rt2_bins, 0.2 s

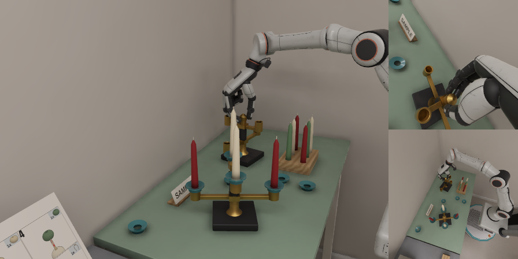R 741 -111 183, -17 -10 -98, 81 55 -20, 21, tips 19 42 177, 33 84 178, 9 85 177, -14 57 86, -30 57 77. Base. Camera 111 1088 627, 55 -76 -34, -82 -58 -3

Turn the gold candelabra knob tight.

0 128 128 128 128 128 71 243 129 128 128 128 128 128 128 128 128 128 128 127 128 128 127 128 128 128
